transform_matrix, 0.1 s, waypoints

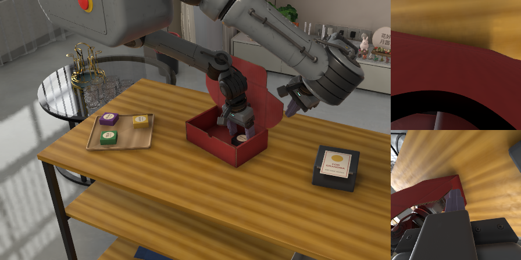R 451 -222 176, 12 45 -88, -16 -87 -47, 0. L 416 -62 40, 20 -1 -98, -5 -100 0, 68. Base. Camera -628 -902 933, 59 60 -54, 69 -72 -4
right matrix: 0.980 -0.157 0.120 0.451 -0.195 -0.869 0.454 -0.222 0.033 -0.469 -0.883 0.176; gripper: 0.000
left matrix: 0.978 -0.047 0.204 0.416 -0.046 -0.999 -0.010 -0.062 0.204 0.001 -0.979 0.040; gripper: 0.068
base: 0.000 0.000 0.000

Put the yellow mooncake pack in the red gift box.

right matrix: 0.981 -0.153 0.124 0.452 -0.192 -0.871 0.451 -0.221 0.039 -0.466 -0.884 0.176
left matrix: 0.978 -0.038 0.207 0.414 -0.037 -0.999 -0.011 -0.056 0.208 0.003 -0.978 0.088
